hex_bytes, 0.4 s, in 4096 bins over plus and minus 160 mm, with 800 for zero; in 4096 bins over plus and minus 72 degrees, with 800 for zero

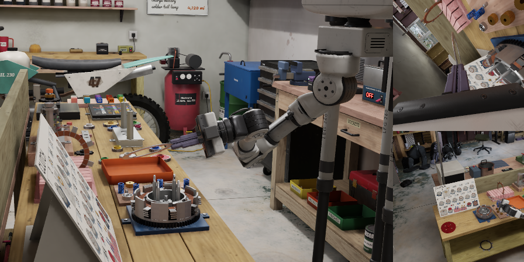R -48 350 1423, -95 23 -20, 29 89 -35, 1. Base. Camera 511, 1 22 98, 100 -2 0

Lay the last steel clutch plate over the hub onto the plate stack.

48EA0772A8347CA637FFF800800800
